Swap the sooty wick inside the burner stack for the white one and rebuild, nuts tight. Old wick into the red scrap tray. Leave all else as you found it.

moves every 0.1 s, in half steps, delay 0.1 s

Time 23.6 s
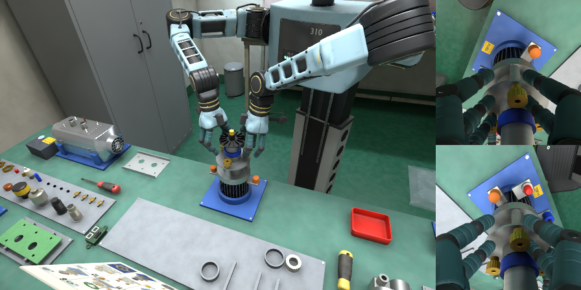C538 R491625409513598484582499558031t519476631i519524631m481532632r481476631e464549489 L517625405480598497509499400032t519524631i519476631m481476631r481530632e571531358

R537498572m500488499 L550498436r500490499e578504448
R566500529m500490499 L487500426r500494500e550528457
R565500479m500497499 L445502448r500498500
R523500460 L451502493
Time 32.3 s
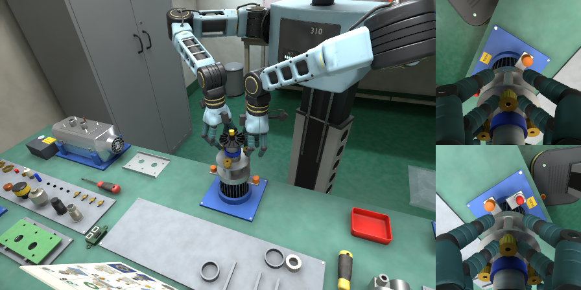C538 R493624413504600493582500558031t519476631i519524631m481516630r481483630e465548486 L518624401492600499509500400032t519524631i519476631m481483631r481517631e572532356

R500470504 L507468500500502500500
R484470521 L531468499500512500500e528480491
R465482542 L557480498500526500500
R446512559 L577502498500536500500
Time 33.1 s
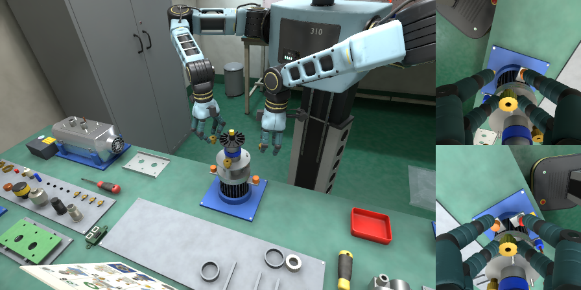C538 R483625424505600493582500558031t519476631i519524631m481516630r481483630e464549499 L532623400491600501485500401032t519524631i519476631m481483631r481517631e582530351

R472622521 L544624488501544498500e493588480
R478626515 L534634489500542500500e503620474
R481626512e500534484 L531636490500540500500e516638477
R485618510e504550472 L528632491499534502500e528640484
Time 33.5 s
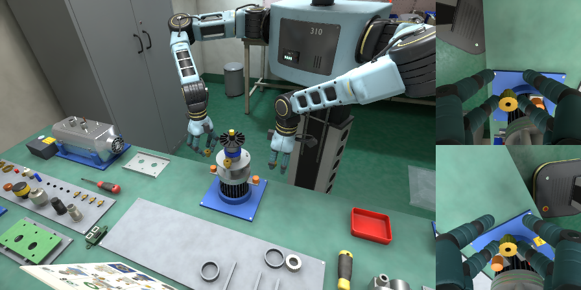C538 R477645428505600494582499558031t519476631i519524631m481516630r481483630e464557500 L539642398493600503460500408032t519524631i519476631m481483631r481517631e582543347

R489606507e506550473 L526620492499528502500e533630494
R494584506e507546476 L517598494499520502500e527602501
R498564503 L511574497e520574505
R500538500 L505546499e513548505
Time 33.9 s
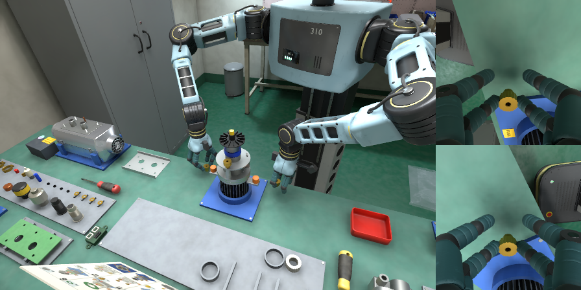C538 R475663429505600494582499558031t519476631i519524631m481516630r481483630e465564495 L543662397494600505444500417032t519524631i519476631m481483631r481517631e586564346

R502518501
R502506501
hold
hold
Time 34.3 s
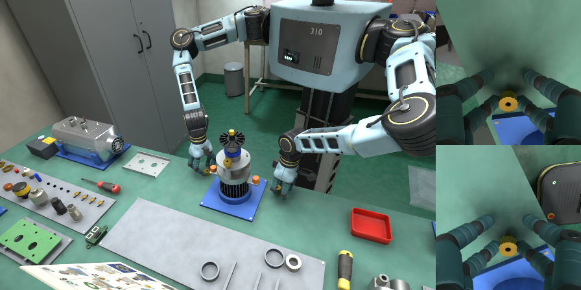C538 R474668429504600494582500558031t519476631i519524631m481516630r481483630e465567494 L544668397494600504443500418032t519524631i519476631m481483631r481517631e588570346

hold
Rm500489496r500512496 Lm500511496r500489496
Rm500501500r500501500 Lm500501500r500501500
Rt500498500i500502500m500502500r500498500 Lt500502500i500498500m500498500r500502500
Rt500495500i500505500m500504500r500496500 Lt500505500i500495500m500496500r500504500
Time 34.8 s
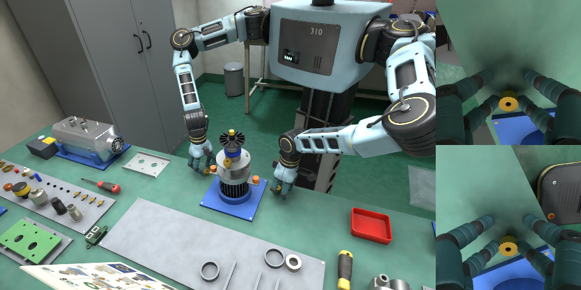C538 R474668429504600493582500558032t519476631i519524631m481518630r481482631e465567494 L544668397494600504443500418032t519524631i519476631m481482631r481519631e588570346

Rt500497500i500503500r500496500 Lt500504500i500496500m500496500r500503500
Lt500501500
Rm500506500r500494500 Lm500493500r500506500
Rt500499500m500506500 Lr500506500
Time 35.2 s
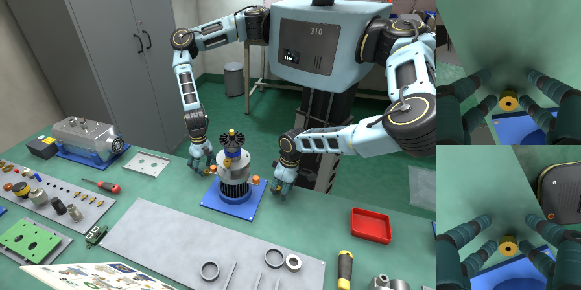C538 R474668429504600493582500558038t519473631i519527631m481521630r481478631e465567494 L544668397494600504443500418040t519528631i519472631m481478631r481522631e588570346

Ri500501500r500496500
Rm500503500
Rr500498500 Lt500501500
Rr500499500
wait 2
R502470501t500488500i500512500m500513500r500487500 L500472500t500496500i500507499m500506499r500494499
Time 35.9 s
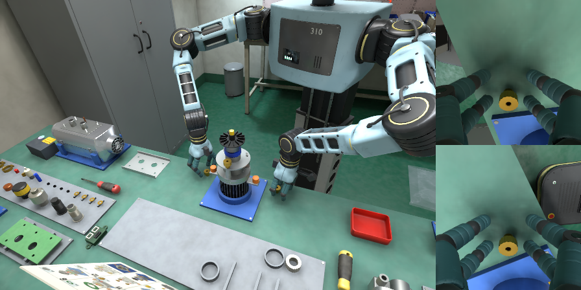C538 R474668429504600493582500558040t519472631i519528631m481527630r481472631e465567494 L544668397494600504443500418040t519528631i519472631m481472631r481528631e588570346

R502440501498500499500t500485500i500515500m500516500r500485500 L499444497500502500500t500483495i500527491m500526491r500474491
R506416501489500491500t500488500r500487500 L491418483500510500500t500494499i500511498m500510498r500490498
R511408501479500484500m500507500 L482406467500522500500t500481493i500526488m500527488r500473488
R512412502469500478500i500503500 L468404447500534500500t500507503i500488504m500488504r500512504e522424485
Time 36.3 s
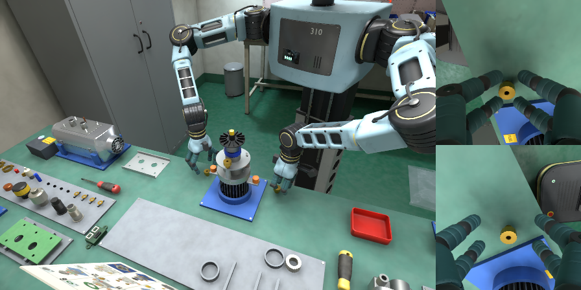C538 R474661429505600492582500558065t519459631i519540631m481540631r481460631e464564498 L543661396493600505442500419013t519517628i519488627m481488627r481512627e590566345

R514420503465500473500 L458408432502542501500
R515426502461500471500 L452412422502546501500
R515430502460500470500 L452416419502548501500i500491502
R518432501458500469500 L451418421502550501500t500501500
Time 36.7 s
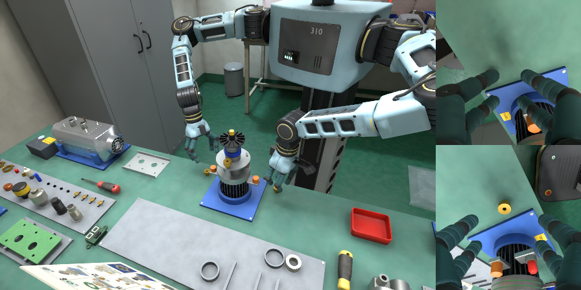C538 R477647429518595474582500557069t519457631i519543631m481543631r481457631e465560512 L537646386494600506426500433027t519523631i519480631m481479630r481521630e595555342

R518432501456498468500 L448422426502550501500
R518434501456500468500 L444432436502550501500
R516436500456500468500 L442442448502550501500
R514444499458500469500 L437454464502550501500
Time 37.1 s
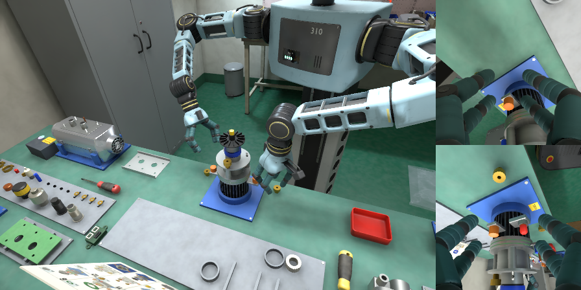C538 R480636429534582453581500558069t519457631i519543631m481543631r481457631e469560524 L528633374496599509410500456032t519524631i519476631m481476631r481524631e596549342

R514452496458500469500 L434466478502550501500
R513462494457500471500 L432478491503550502500
R512472491455502470500 L427486500503550502500
R511482488456502468500 L426490504503550502500
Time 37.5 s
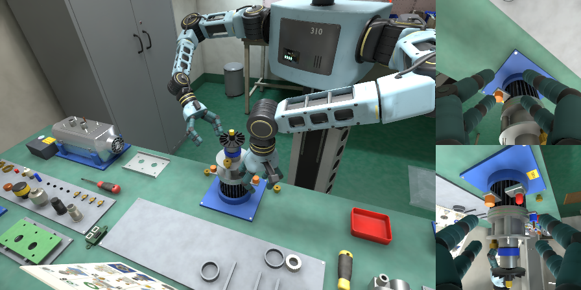C538 R483627428546562437581499558069t519457631i519543631m481543631r481457631e473562531 L517627369499599512402501483032t519524631i519476631m481476631r481524631e589549344

R512488486456502468500 L427492507502550501500
R512492484458500469500 L426492508502550501500
R512494484457502471500 L428492509502550501500
R512494484457502471500 L430492513503548502500
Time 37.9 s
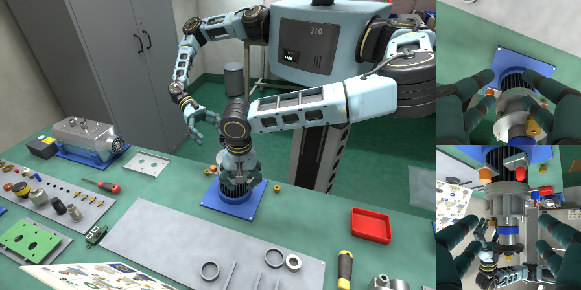C538 R485624425555537425581499558069t519457631i519543631m481543631r481457631e474567531 L505625370503599513401501511032t519524631i519476631m481476631r481524631e576551350

R513494485459502472500e498546471 L437494522503546502500
R512494486464502475500 L461496544506536501500
R510494490472502480500 L485500567507524500500
R508496493482502487500 L508502574507512500500
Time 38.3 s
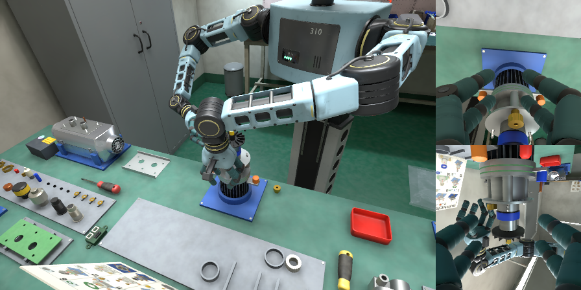C538 R486623423558509419581500558069t519457631i519543631m481543631r481457631e474574527 L494625373507599515407501537032t519524631i519476631m481476631r481524631e565554357

L519502568507506500500e494496503
L517502547
L511500525503500499500
hold
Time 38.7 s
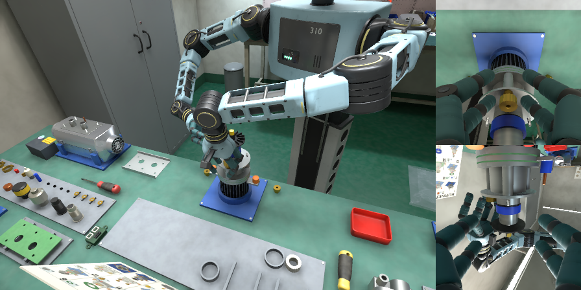C538 R487622422558500418582500558069t519457631i519543631m481543631r481457631e474576525 L495625384508598518409500542032t519524631i519476631m481476631r481524631e564553358

L503500502
hold
hold
hold
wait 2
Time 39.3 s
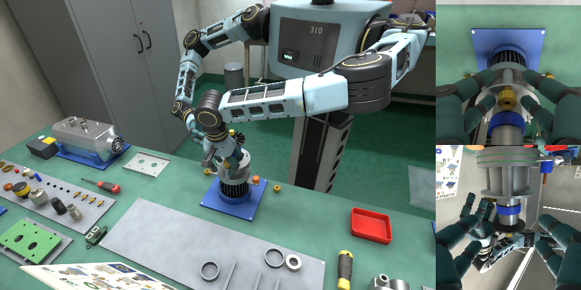C538 R487622422558500418582500558069t519457631i519543631m481543631r481457631e474576525 L496625385509598519409500541032t519524631i519476631m481476631r481524631e564553359

hold
L516498468
L519498446
L485498462
L447498504
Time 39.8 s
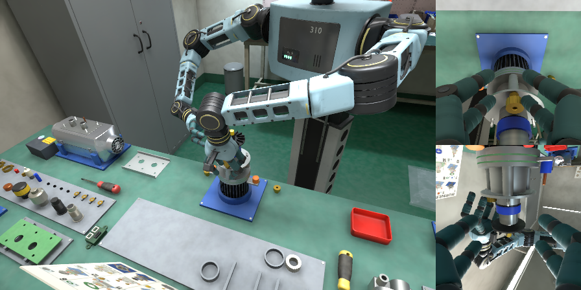C538 R487622422558500418582500558069t519457631i519543631m481543631r481457631e474576525 L497625380508598519409500541032t519524631i519476631m481476631r481525631e566553357

L454498552
L491500576
L551500548
L586500510502500501500
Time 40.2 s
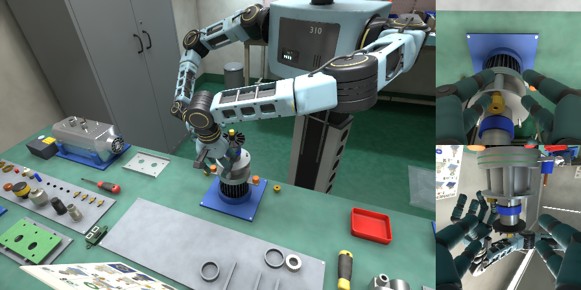C538 R487622421558500418582500558069t519457631i519543631m481543631r481457631e474576525 L492625386509598518409501542032t519524631i519476631m481467632r481525631e560554362

L565498459m500510499
L516498431m500504500
L456500452m500501500
L423502493r500488498
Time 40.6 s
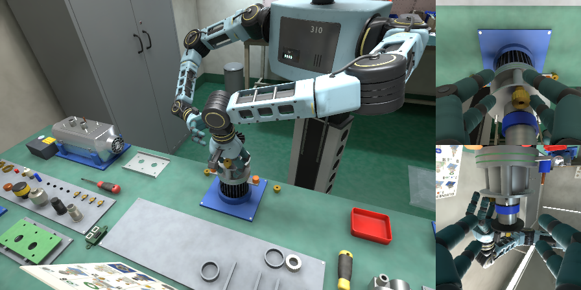C538 R487622422557499418582500557069t519457631i519543631m481543631r481457631e474576526 L499625382508598519409500542032t519524631i519476631m481476631r481534632e568553355

L444500546
L492498574r500497500
L552496550
L586498510m500506499r500501500
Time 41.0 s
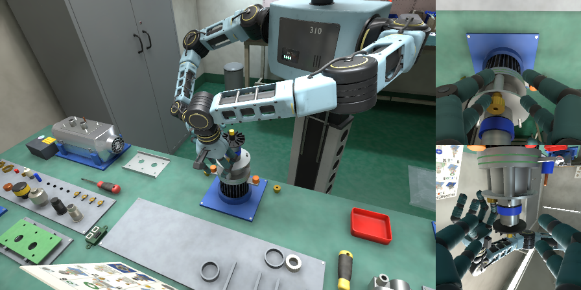C538 R487622421558500418582500558069t519457631i519543631m481543631r481457631e474576525 L492625386509598519409501542032t519524631i519476631m481467632r481523631e560555362

R503498502 L563498458m500510499
L516498428m500504499
L455500449m500501500
L424502491r500489499
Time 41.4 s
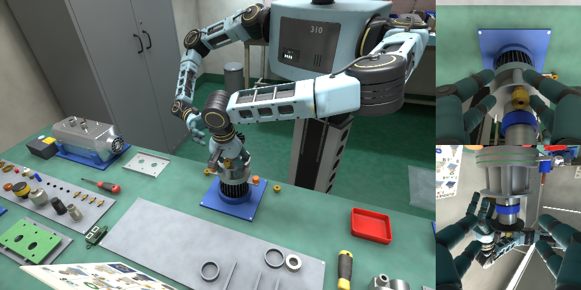C538 R487622422557499418582500557069t519457631i519543631m481543631r481457631e474576525 L499625382508598519409500542032t519524631i519476631m481477631r481533632e568553355

L446500545m500499500r500492499
L491498576r500497500e476494521
L552496550e527482474
L586498510m500506499r500501500e560478447
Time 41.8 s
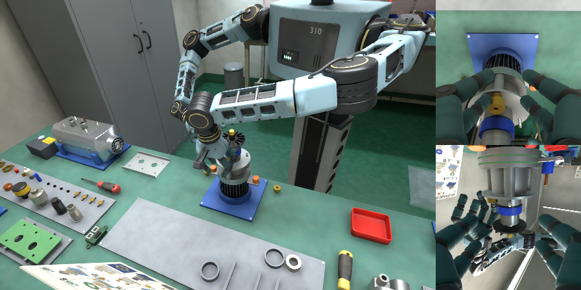C538 R487622421558500418582500558069t519457631i519543631m481543631r481457631e474576525 L491625384509598519409501542032t519524631i519476631m481470632r481523631e561555362

L564498456m500510499
L516500428m500503500
L455500449r500497499
L423502490r500488498
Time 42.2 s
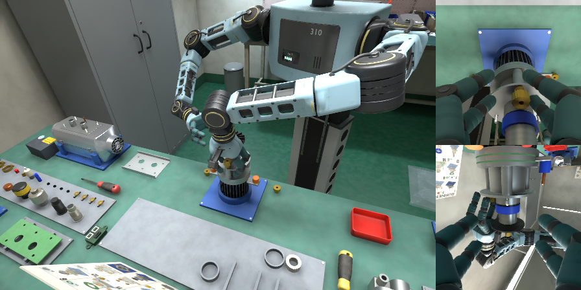C538 R487622422557500418582500557069t519457631i519543631m481543631r481457631e474577526 L499625382508598519409500542032t519524631i519476631m481476631r481534632e568552355

L446500545
L492498574r500497500
L552498550
L586498510r500501500
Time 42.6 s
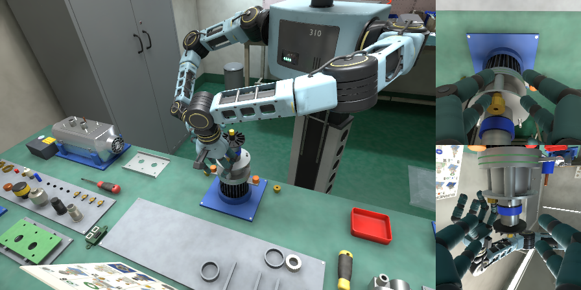C538 R487622421558500418582500558069t519457631i519543631m481543631r481457631e474577526 L492625386509598519409501542032t519524631i519476631m481467632r481523631e560554362

L563498458m500509498r500501500
L516498428m500503499
L455502449
L423504490r500489499
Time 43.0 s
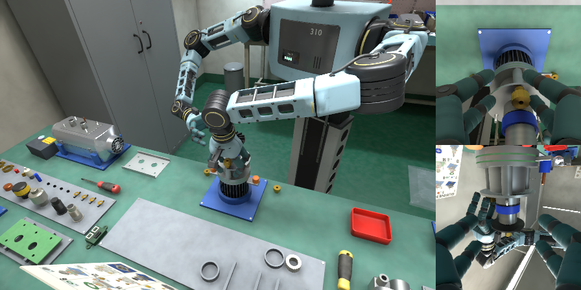C538 R487622422557499418582500557069t519457631i519543631m481543631r481457631e474577526 L499625382508598519409500542032t519524631i519476631m481476631r481533632e568553355

L445500544r500492499
L492498574r500497500
L553496549
L586498510e560476447
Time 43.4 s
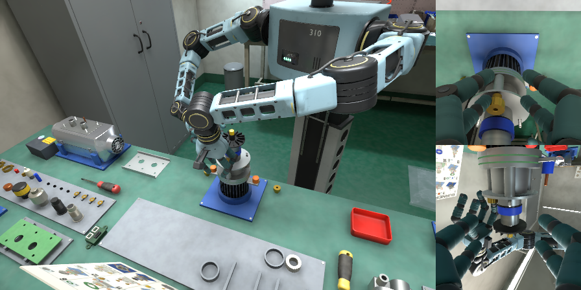C538 R487622421558500418582500558069t519457631i519543631m481543631r481457631e474577526 L492625386509598519409501542032t519524631i519476631m481467632r481523631e560555362

L563498458m500509499r500501500e554484455
L516498428m500503500
L455502449r500497499
L423504490r500489498
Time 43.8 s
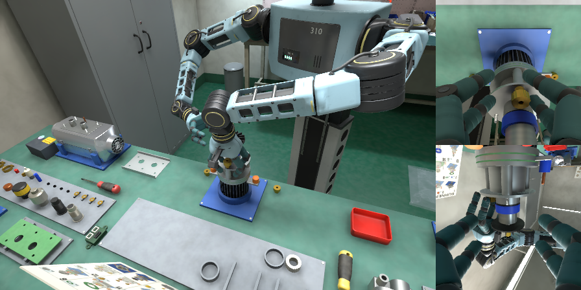C538 R487622422557499418582500557069t519457631i519543631m481543631r481457631e474577526 L499625382508598519409500542032t519524631i519476631m481476631r481533632e568552355

L445500544r500492499
L488498574r500497500
L527496545
L542498510r500501500
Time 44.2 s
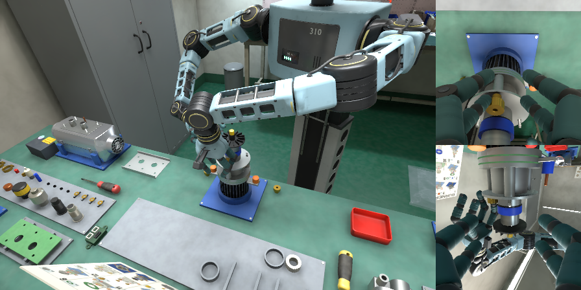C538 R487622421558500418582500558069t519457631i519543631m481543631r481457631e474577525 L491625386509598519409501542032t519524631i519476631m481467632r481523631e560554362

L534498485m500511498
Lm500508498
Lm500502500
hold
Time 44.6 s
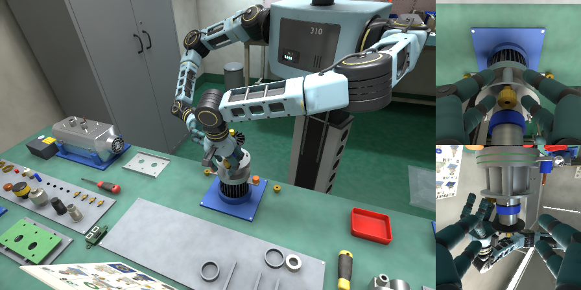C538 R487622422558500418582500558069t519457631i519543631m481543631r481457631e474577526 L496625386508598519409500542032t519524631i519476631m481476631r481524631e564553359

L504500498
Lm500499500
L509498484
L520498456
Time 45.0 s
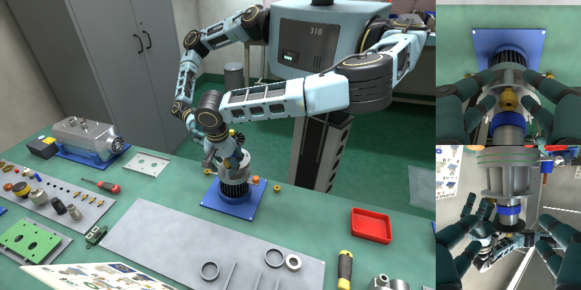C538 R487622422558500418582500558069t519457631i519543631m481543631r481457631e474577526 L496625385509598519409500542032t519524631i519476631m481476631r481524631e564553358

L502500455
L459500483r500499500
L444500530
L469498570
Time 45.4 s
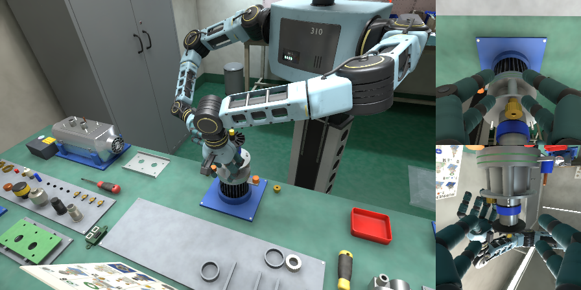C538 R487622421558500418582500558069t519457631i519543631m481543631r481457631e474577526 L494625380509598519409500541032t519524631i519476631m481476631r481525631e565554358

L521498567
L575498529
L581496484m500510499
L545496438
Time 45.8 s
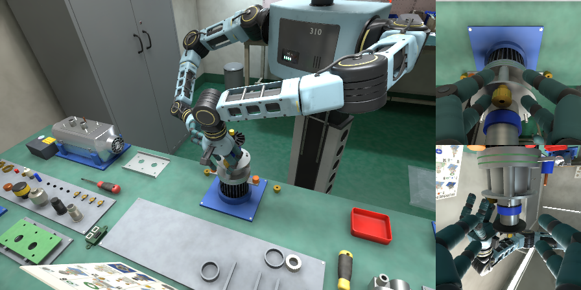C538 R487622422558500418582500558069t519457631i519543631m481543631r481457631e474577526 L497625387509598518409500542032t519524631i519476631m481473631r481524631e563553359

L485498438m500502500
L431502468r500491499
L429502519r500487498
L467500566r500495499
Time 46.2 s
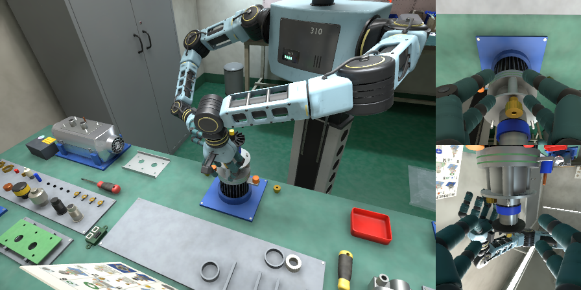C538 R487622422558500418582500558069t519457631i519543631m481543631r481457631e474577526 L494625380509598519409500542032t519524631i519476631m481476631r481526632e565554358

Re499502497 L524498567r500499500e504486498
L575496529r500501500
L579498483m500510499
L543498437
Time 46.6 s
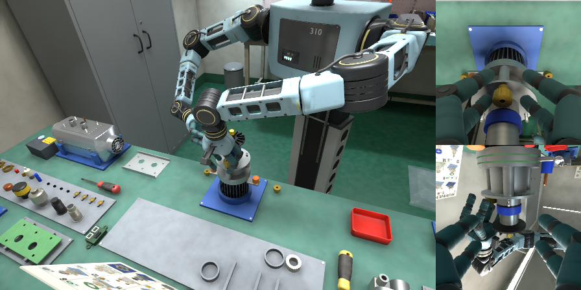C538 R487622422558500418582500558069t519457631i519543631m481543631r481457631e474577526 L495625388509598519409500542032t519524631i519476631m481471632r481523631e563553359

L486500436m500502499
L434502467r500491499
L429502519m500499500r500488498
L466498568r500495499
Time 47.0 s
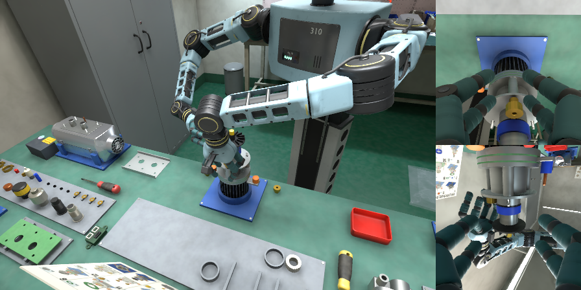C538 R487622421558500418582500558069t519457631i519543631m481543631r481457631e474577526 L494625380509598519409500542032t519524631i519476631m481477631r481526631e565554358

L521496567r500499500
L575496529
L579498483m500510499r500501500
L544498435
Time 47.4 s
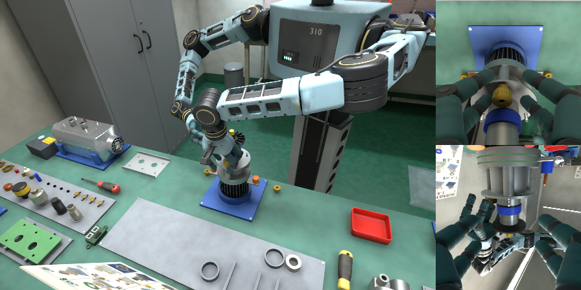C538 R487622422558500418582500558069t519457631i519543631m481543631r481457631e474577526 L497625388509598518409500542032t519524631i519476631m481473632r481524631e563553359

L486500436m500502500
L434502467r500492499
L431502520r500488498
L464500567r500495499
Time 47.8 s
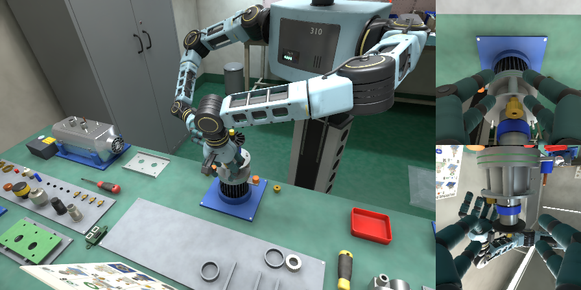C538 R487622421558500418582500558069t519457631i519543631m481543631r481457631e474577526 L494625380509598519409500542032t519524631i519476631m481476631r481526631e565554358

Re499502497 L522496566r500499500e501486498
L575496529
L580496481m500510498
L544498435
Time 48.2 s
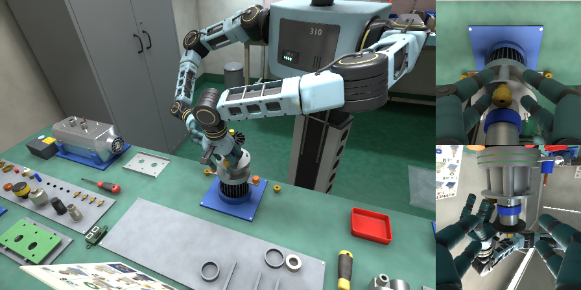C538 R487622422558499418582500558069t519457631i519543631m481543631r481457631e474577526 L497625388509598518409500542032t519524631i519476631m481473632r481524631e563553359

L484500436m500502499
L432502466r500491499
L429502519r500488498
L466500568r500495499
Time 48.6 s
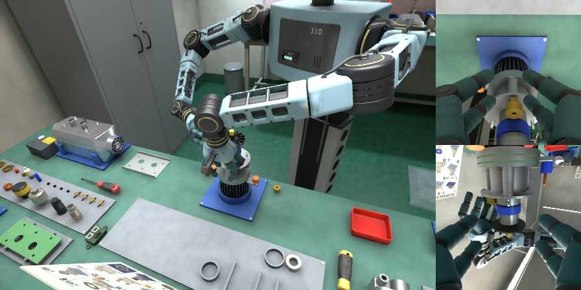C538 R487622421558500418582500558069t519457631i519543631m481543631r481457631e474577526 L494625380509598519409500542032t519524631i519476631m481476631r481526632e565553358

L524498567r500499500
L575496529m500501500
L579498483m500510499r500501500
L544498435m500506500
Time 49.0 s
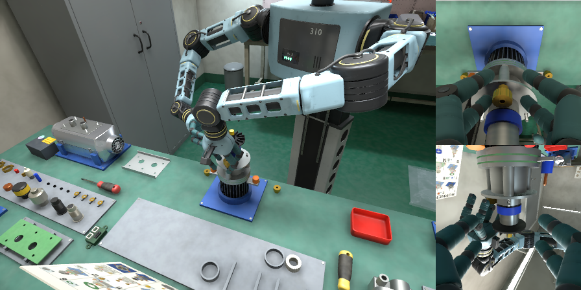C538 R487622422558500418582500558069t519457631i519543631m481543631r481457631e474577526 L495625388509598519409500542032t519524631i519476631m481471631r481524631e563553359

L484500436m500502500
L432502466r500492499
L429502519m500499500r500488498
L467500566r500495499
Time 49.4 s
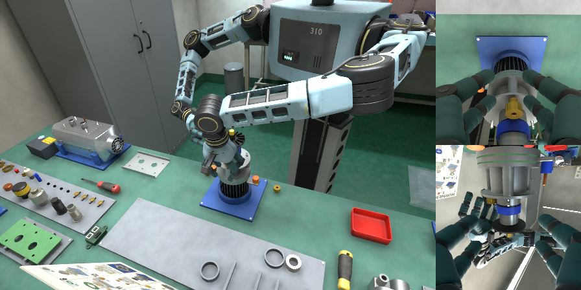C538 R487622421558500418582500558069t519457631i519543631m481543631r481457631e474577526 L494625380509598519409500542032t519524631i519476631m481477631r481526631e565554358

L509496565r500499500
L537496524e520484481
L538498494m500511499
L524500482m500510499
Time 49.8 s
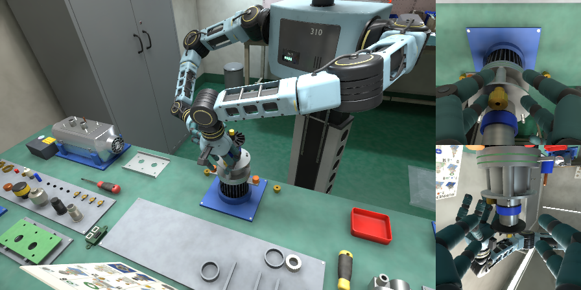C538 R487622422558500418582500558069t519457631i519543631m481543631r481457631e474577526 L494625387509598519409500542032t519524631i519476631m481471632r481524631e562554361

L513500485m500504499
L507500492m500501500
Lm500499500
hold
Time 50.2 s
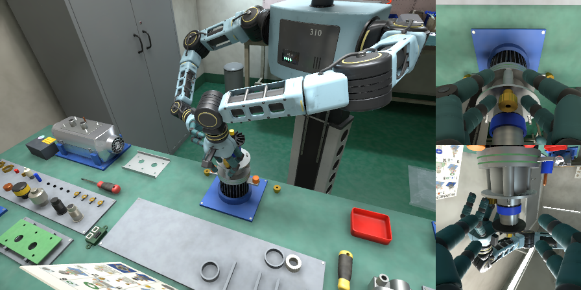C538 R487622422558500418582500558069t519457631i519543631m481543631r481457631e474577526 L496625385509598519409500542032t519524631i519476631m481477631r481524631e564552359

L506498497
L514498471
L515500449
L482500467
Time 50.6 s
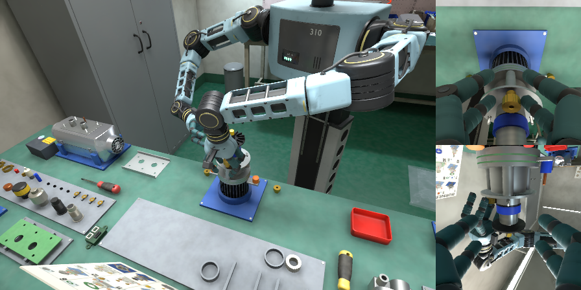C538 R487622422558500418582500558069t519457631i519543631m481543631r481457631e474577526 L497625383509598519409500541032t519524631i519476631m481476631r481525631e565552358

L446500506
L454498552
L491498576
L550498549
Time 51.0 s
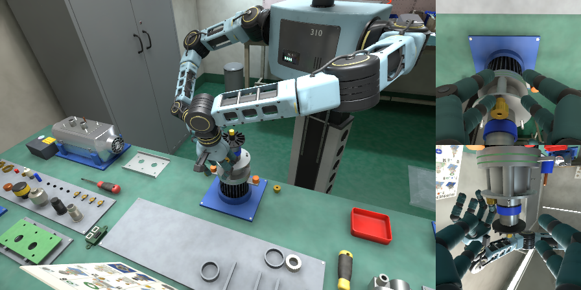C538 R487622422558500418582500558069t519457631i519543631m481543631r481457631e474577526 L491625384509598519409501542032t519524631i519476631m481475631r481524631e561554362

L584498514
L554496487m500510499
L504498481499500502500m500504500
L476496489488500505500m500501500
